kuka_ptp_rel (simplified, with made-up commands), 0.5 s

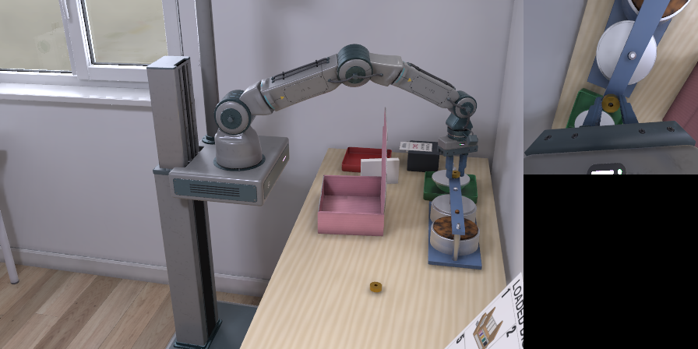R joints -3 62 19 60 -20 61 -97, 717 143 132, 1 -1 -100, -87 -49 0, 30. Torso joints 598. Base. Camera 634 -1628 958, -27 86 -43, 96 27 -5

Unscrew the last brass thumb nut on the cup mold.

PTP_REL {A1 4.85, A2 2.23, A3 11.44, A4 -0.07, A5 -11.80, A6 2.76, A7 -55.67}
GRIP(17.8)
